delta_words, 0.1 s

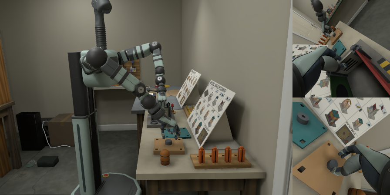R 97 410 978, 0 100 1, 100 0 -6, 44, tips 13 11 105, 20 67 106, 5 67 105, -8 33 56. L 80 383 1342, 1 100 -5, -6 5 100, 0, tips 13 -33 105, 14 -47 106, 5 -37 59, -8 -34 53. Base. Camera 1267, -1 22 98, 100 4 0

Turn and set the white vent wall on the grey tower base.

R left 3 down 5 tipaway 0 open 1t500500500i500500500m500501500r500500500 L right 0 open 1t502493497i501507497m500500500r500499499 B500500500
